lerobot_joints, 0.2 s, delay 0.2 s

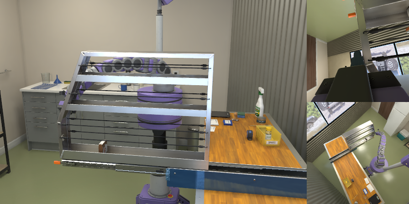R joints 119 26 9 8 -126 -14 -83, -415 -733 294, 2 -79 -61, 100 3 -1, 0. Torso joints 355. Base. Camera 401 -2163 800, -20 95 -25, 98 21 0
{"j1.pos": 119.0, "j2.pos": 26.2, "j3.pos": 9.2, "j4.pos": 8.0, "j5.pos": -126.1, "j6.pos": -14.4, "j7.pos": -82.9, "grip.pos": 0, "t1.pos": 355.0, "forward.pos": 0.0, "left.pos": 0.0, "turn_left.pos": 0.0}

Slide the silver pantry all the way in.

{"j1.pos": 109.6, "j2.pos": 22.6, "j3.pos": 13.1, "j4.pos": 13.6, "j5.pos": -120.8, "j6.pos": -12.4, "j7.pos": -99.6, "grip.pos": 1, "t1.pos": 355.8, "forward.pos": -0.3, "left.pos": 0.2, "turn_left.pos": 0.0}
